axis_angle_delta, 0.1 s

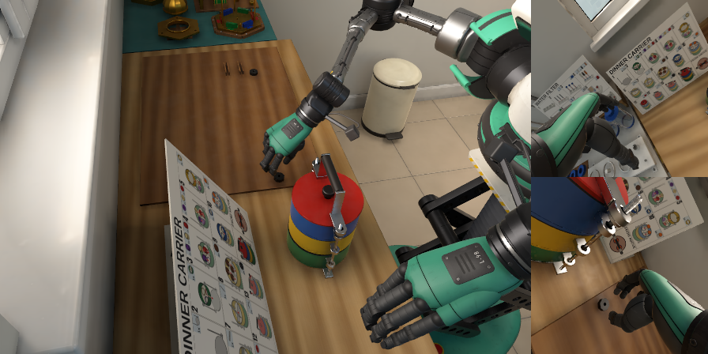R 559 -164 62, 13 -21 -97, 87 50 1, 32, tips 15 24 124, 24 70 126, 7 71 125, -10 40 66, -22 40 59. L 505 334 316, 0 0 -100, -100 0 0, 96, tips 15 12 123, 21 -106 124, 4 -106 125, -13 -107 122, -28 -104 102. Base. Camera 738 527 802, -14 -66 -74, -98 18 2

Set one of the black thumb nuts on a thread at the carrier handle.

right position: -0.2 0.2 -1.9; rotation: -0.30 0.65 0.70 0.7; gripper: 4.0; thumb: 0.0 -0.4 0.0; index: 0.0 0.4 0.0; middle: 0.0 0.4 0.0; ring: 0.0 0.0 0.0; little: 0.0 0.0 0.0
base: 0.0 0.0 0.0
